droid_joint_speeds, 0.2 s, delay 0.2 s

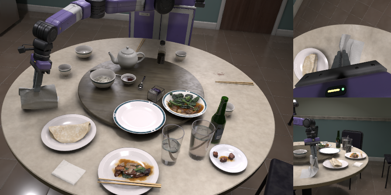R joints 61 93 -98 46 -91 71 34, 902 -497 97, 21 -21 -95, -73 -68 -1, 7. Torso joints 314. Camera 1874 44 822, -81 -4 -59, -10 99 6

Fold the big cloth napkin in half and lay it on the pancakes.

[-0.14, -0.14, 0.16, -0.34, 0.16, -0.08, -1.24, 0.95, 0.000]
